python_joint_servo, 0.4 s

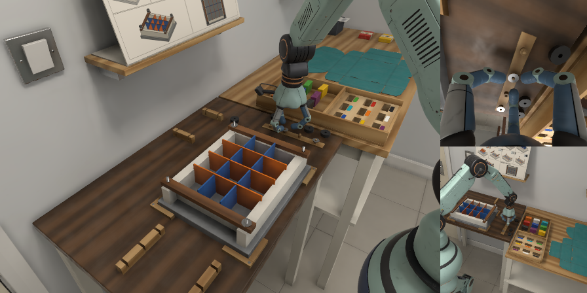R joints 37 37 99 7 38 60, 399 -317 23, 1 -1 -100, -21 -98 1, 28, tips 0 -22 132, 19 11 133, -19 11 132. Torso joints 279. Base. Camera 115 436 554, 46 -65 -61, -82 -57 -2
arm.servo_j([0.644, 0.643, 1.726, 0.125, 0.659, 1.049])
arm.gripper.move(0.028)
arm.move_thumb(0.000, -0.022, 0.132)
arm.move_index(0.019, 0.011, 0.133)
arm.move_middle(-0.019, 0.011, 0.132)
torso.move(0.279)
base.move(0.000, 0.000, 0.000)

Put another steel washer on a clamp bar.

arm.servo_j([0.642, 0.661, 1.727, 0.128, 0.639, 1.047])
arm.gripper.move(0.029)
